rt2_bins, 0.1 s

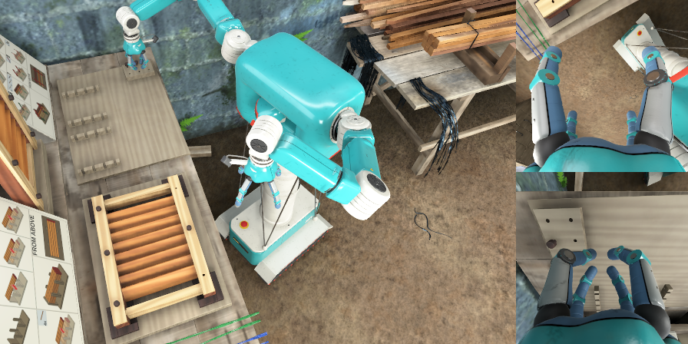R 269 -639 118, 0 1 -100, 92 40 0, 26, tips 0 -20 123, 20 0 123, 0 20 123, -20 0 123. L 414 236 343, 0 0 -100, 0 -100 0, 126, tips 0 73 123, 73 0 123, 0 -73 123, -73 0 123. Base. Camera 868 644 1253, -43 -40 -81, -73 68 6

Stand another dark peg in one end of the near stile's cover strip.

0 121 110 127 128 127 129 202 128 128 128 128 128 128 128 128 128 128 128 128 128 128 128 128 128 128 0 128 128 128 128 128 128 128 128 128 128 128 128 128 128 128
